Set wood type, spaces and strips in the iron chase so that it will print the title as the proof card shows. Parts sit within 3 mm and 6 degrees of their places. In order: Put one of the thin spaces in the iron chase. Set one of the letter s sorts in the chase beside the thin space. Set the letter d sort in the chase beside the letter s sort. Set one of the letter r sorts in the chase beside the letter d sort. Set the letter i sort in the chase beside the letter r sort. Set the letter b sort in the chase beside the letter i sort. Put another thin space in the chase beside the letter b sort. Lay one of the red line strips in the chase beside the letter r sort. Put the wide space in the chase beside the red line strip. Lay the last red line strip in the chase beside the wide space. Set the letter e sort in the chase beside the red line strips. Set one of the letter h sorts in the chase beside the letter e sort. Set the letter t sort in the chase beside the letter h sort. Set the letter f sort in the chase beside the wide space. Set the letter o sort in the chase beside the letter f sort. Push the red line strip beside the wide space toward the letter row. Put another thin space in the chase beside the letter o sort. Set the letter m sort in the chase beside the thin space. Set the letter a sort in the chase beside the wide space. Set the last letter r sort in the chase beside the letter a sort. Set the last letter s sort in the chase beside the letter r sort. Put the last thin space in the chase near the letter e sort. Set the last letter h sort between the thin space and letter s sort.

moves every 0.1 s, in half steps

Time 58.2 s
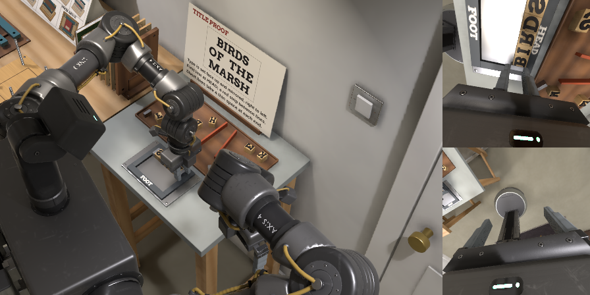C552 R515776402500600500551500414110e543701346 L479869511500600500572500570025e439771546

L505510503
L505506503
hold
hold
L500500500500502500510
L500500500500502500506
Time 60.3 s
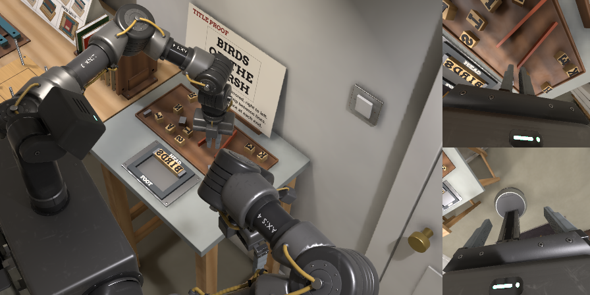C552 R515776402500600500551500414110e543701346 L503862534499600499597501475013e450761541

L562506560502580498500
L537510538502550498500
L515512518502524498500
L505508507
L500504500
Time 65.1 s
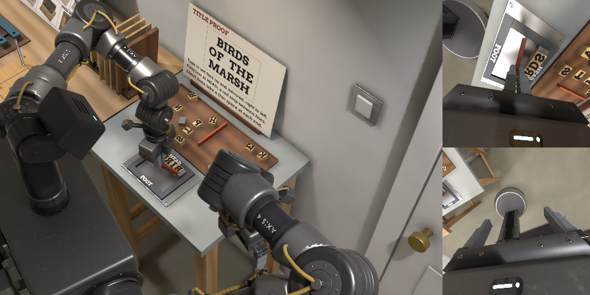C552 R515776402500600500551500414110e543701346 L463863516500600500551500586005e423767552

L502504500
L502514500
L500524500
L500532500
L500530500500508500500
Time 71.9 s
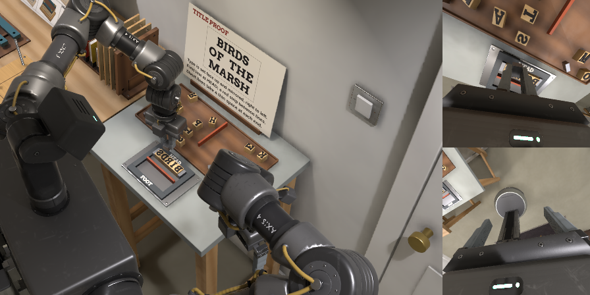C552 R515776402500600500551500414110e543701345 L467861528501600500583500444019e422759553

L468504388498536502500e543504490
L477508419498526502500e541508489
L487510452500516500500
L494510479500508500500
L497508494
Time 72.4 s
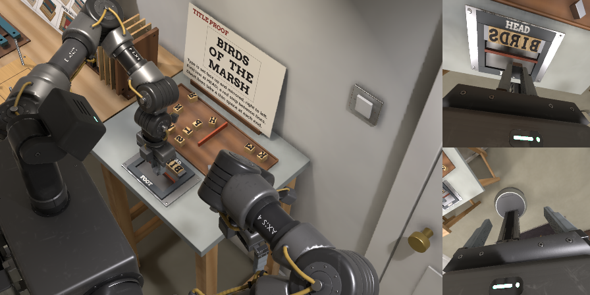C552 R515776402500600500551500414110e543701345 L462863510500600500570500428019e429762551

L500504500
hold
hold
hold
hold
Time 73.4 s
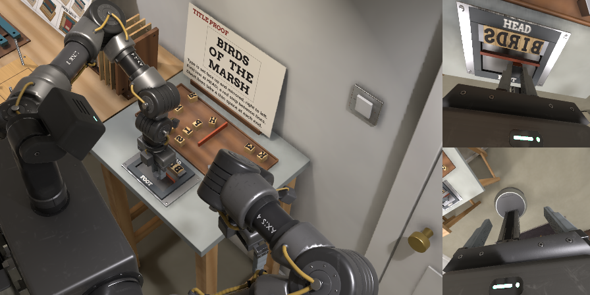C552 R515776402500600500551500414110e543701345 L462868510500600500569500428019e430766550

L505514505
L510504510
L515500516
L515500516
L515500514
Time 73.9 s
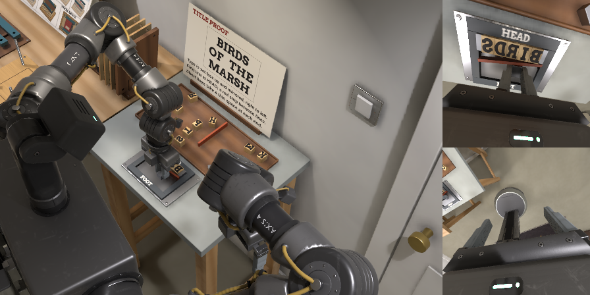C552 R515776402500600500551500414110e543701345 L465870513500600500569500428019e430767550

L510500508
L505502503500498500510
L500502502500498498504
L500500502500500498500
hold
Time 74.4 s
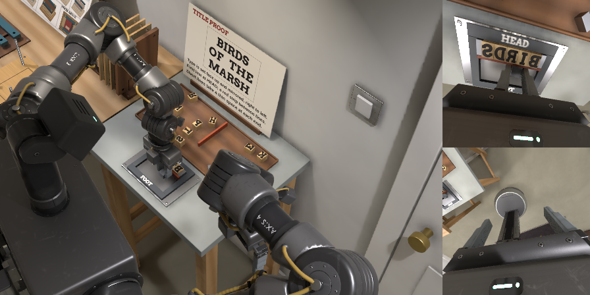C552 R515776402500600500551500414110e543701345 L466871514500600500570500428023e430767550

hold
hold
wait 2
L500498498
L500492498
L500478498
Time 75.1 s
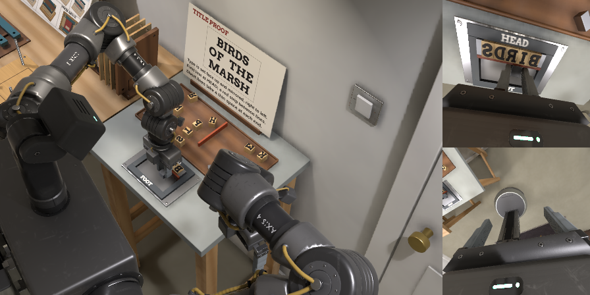C552 R515776402500600500551500414110e543701345 L466870514500600500570500428023e430766550

L500464502
L508460511e498466502
L522464522500500500490
L545476549
L568490571
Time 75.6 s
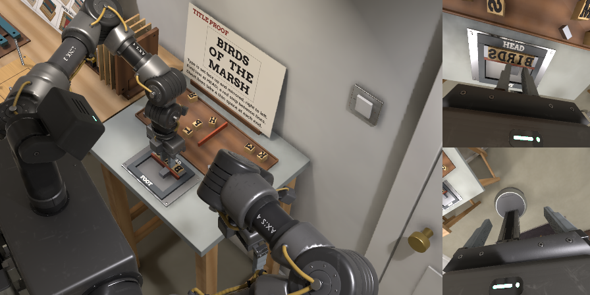C552 R515776402500600500551500414110e543701346 L470862518501600500570499428017e430760551

L578498585
L583500589
L583498591e550492483
L583498589
L583500587502500500500
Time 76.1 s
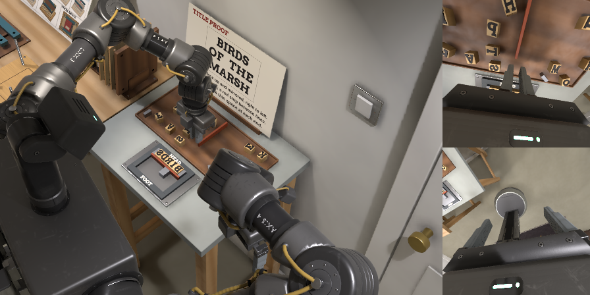C552 R515776402500600500551500414110e543701346 L490861540500600499570499428013e439759547

L573504578
L553508556
L530512533
L510512512
L501508504
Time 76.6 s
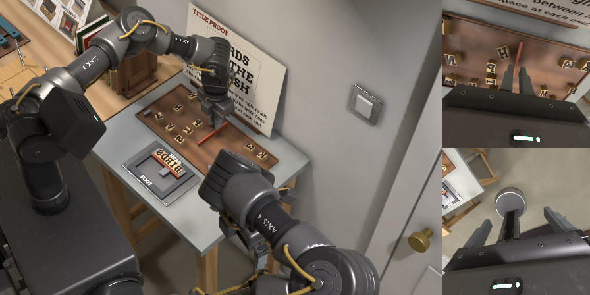C552 R515776402500600500551500414110e543701346 L502864552500600499570500428013e450762541

hold
hold
hold
L500508500
L498518500500502500500
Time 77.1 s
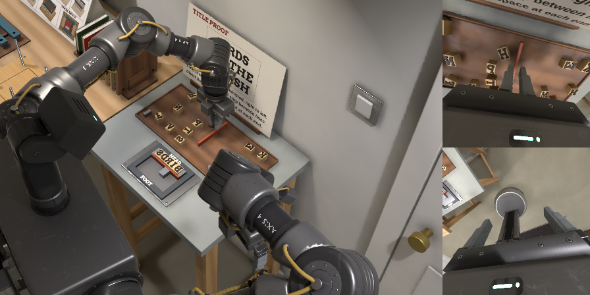C552 R515776402500600500551500414110e543701346 L502864553500600500570500428013e450763541

L498530500
L500536500
L500528500
L500516500
L500506500
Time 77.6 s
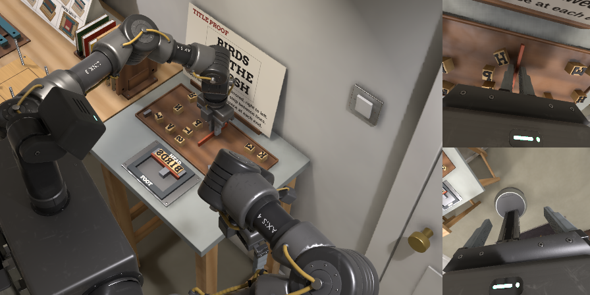C552 R515776402500600500551500414110e543701346 L502871553500600500569500427013e452767540

hold
hold
L500498500500500500487
hold
hold
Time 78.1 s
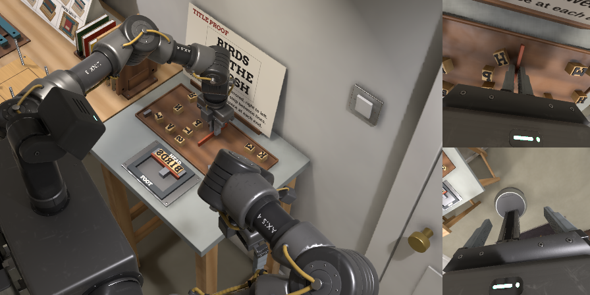C552 R515776402500600500551500414110e543701346 L502871553500600500569500427005e452768539

hold
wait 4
L500498500
L500492500
L500476500
L498462498500498500500
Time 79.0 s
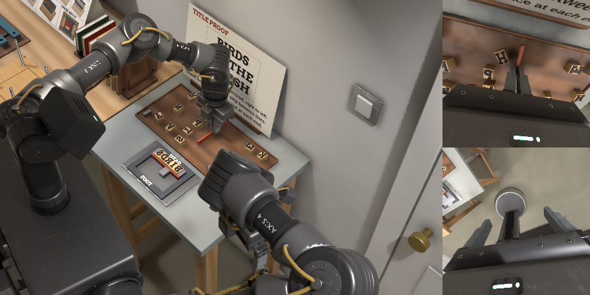C552 R515776402500600500551500414110e543701346 L502869553500600500569500427005e451766540

L493454495500494500500
L485456486500484500500
L461470466500456500500
L439484446500428500500e433494534
L419494431498408500500e426504538
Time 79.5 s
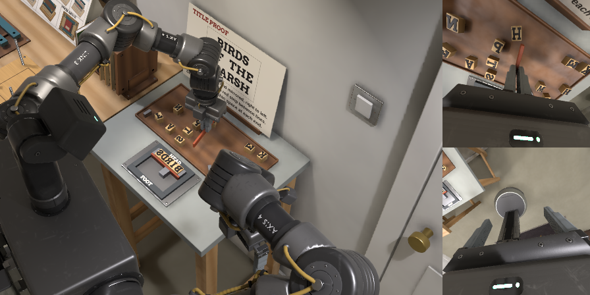C552 R515776402500600500551500414110e543701345 L493861545500600501590500456005e442761546

L413498424498400500500e428512531
L409500421498396500500e431518525
L410500421498396500500e436518520
L413500422498396500500e448516514
L410504421498394502500e452518513
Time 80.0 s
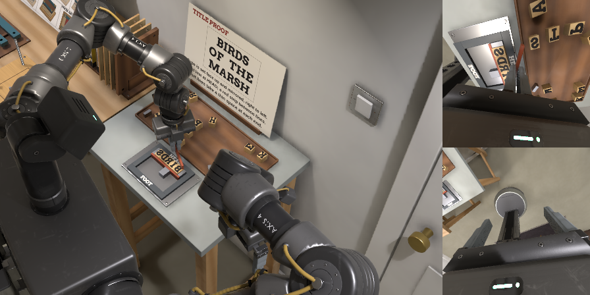C552 R515776402500600500551500414110e543701346 L472861526501600500591499541005e425764552

L415500424498398500500e463516507
L420504429498406500500
L440508448498432502500
L464512470498458502500
L486512488500482502500
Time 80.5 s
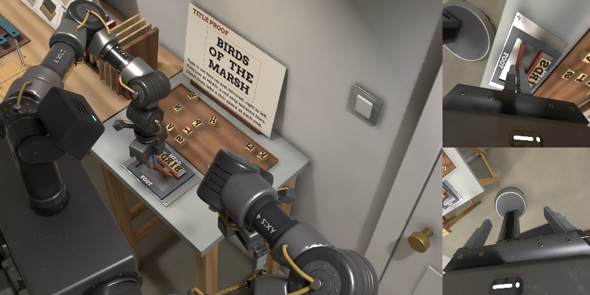C552 R515775402500600500551500414110e543701346 L457862513500600500552500585005e418768553

L497508496
L500504500500500500500
hold
hold
hold
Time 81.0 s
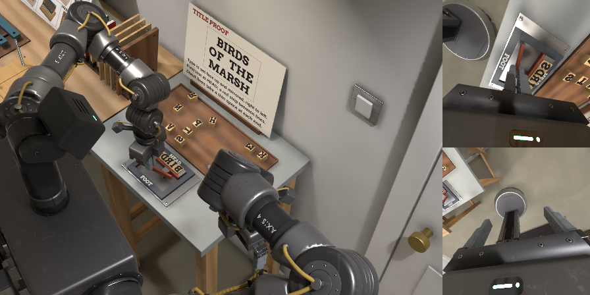C552 R515776402500600500551500414110e543701346 L457863513500600500552500586005e418769553

hold
L502508500
L500518500
L500528498
L500532498500502500500
L500526500500514500500
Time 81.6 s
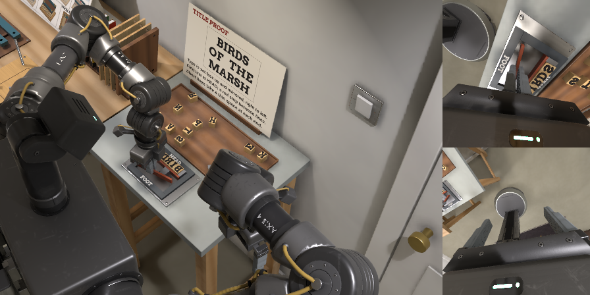C552 R515776402500600500551500414110e543701346 L457868513500600500552500585005e419772552

L500516502500528500500
L500506500500534498500
L500502500500532498500
L500500498500522500500
L500502500500512500510
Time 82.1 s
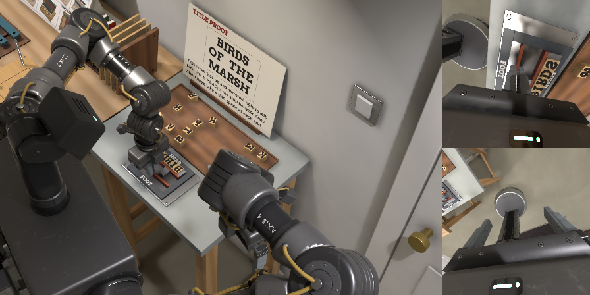C552 R515776402500600500551500414110e543701346 L457870513500600500570500572005e418774552

L500502500500504500508
hold
hold
hold
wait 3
L500496500
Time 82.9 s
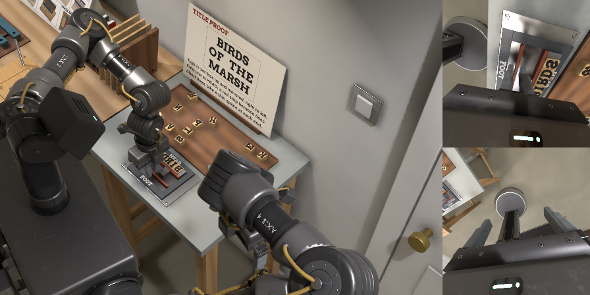C552 R515776402500600500551500414110e543701346 L457870513500600500572500570013e418774552

L500490500
L500476500
L504464501500502500500e505472503
L521460506502512500500e520464500
L545466514502526500520e532472496
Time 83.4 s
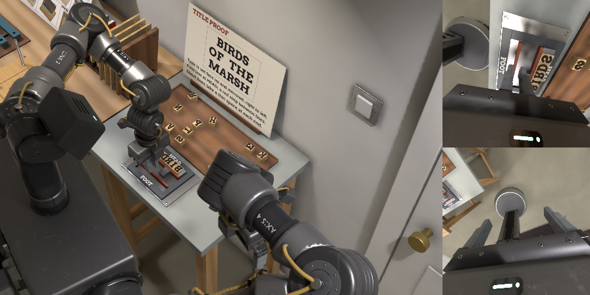C552 R515776402500600500551500414110e543701346 L458864514501600500574499568013e420769553

L580480524504546499500e549482491
L608492533504564499500e570490481
L623498539506572499500e581490475
L627500538508574497500e582488471
L624500536508574497500
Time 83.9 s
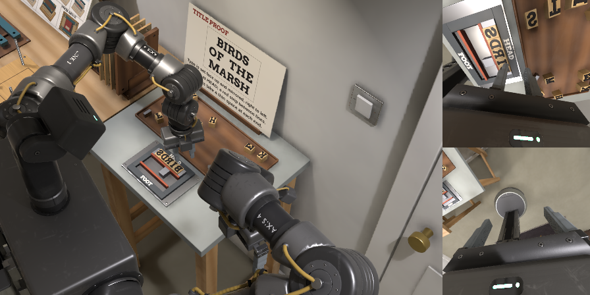C552 R515776402500600500551500414110e543701346 L483862522502600503597497523033e436766548

L625500538508574499500
L623500541508574499500
L623500541510574500500
L623500539510574500500
L616502536510568500500
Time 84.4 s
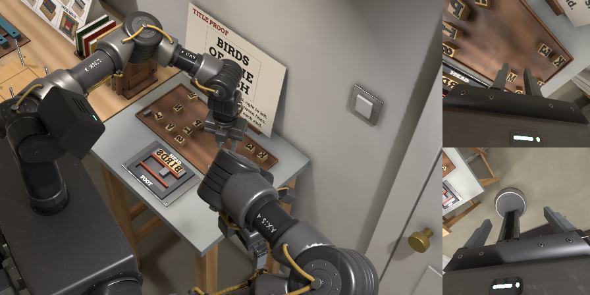C552 R515776402500600500551500414110e543701346 L514862531505600507592498461033e457764536

L589506529508552499500
L556508518506532499500
L524510508504516499500
hold
L498504502
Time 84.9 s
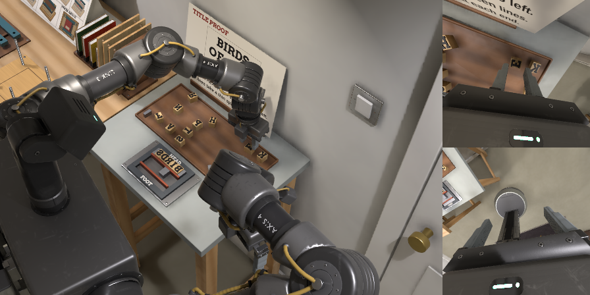C552 R515776402500600500551500414110e543701346 L527863535507599509578500437033e468765527

hold
hold
hold
L500500498
hold
hold
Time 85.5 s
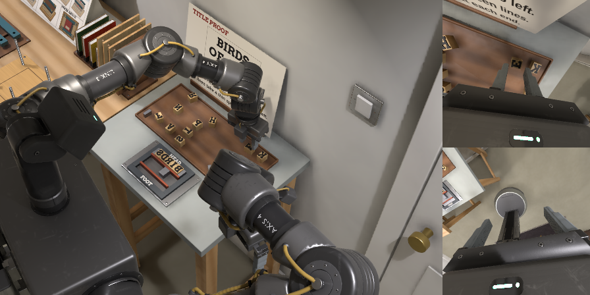C552 R515776402500600500551500414110e543701346 L527863535508599510578500437033e467766527

hold
L500500498
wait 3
L500508500
L498516500
L498524500
